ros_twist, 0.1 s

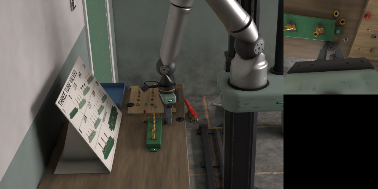R 149 -324 15, 0 0 -100, -98 -21 0, 25. Base. Camera 1795 -294 893, -90 -7 -42, -5 100 -6

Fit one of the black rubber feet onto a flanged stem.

twist: {linear: {x: 0.000, y: 0.000, z: 0.000}, angular: {x: 0.00, y: 0.00, z: 1.59}}
gripper: {position: 0.025}
cmd_vel: {linear: {x: 0.000, y: 0.000}, angular: {z: 0.00}}
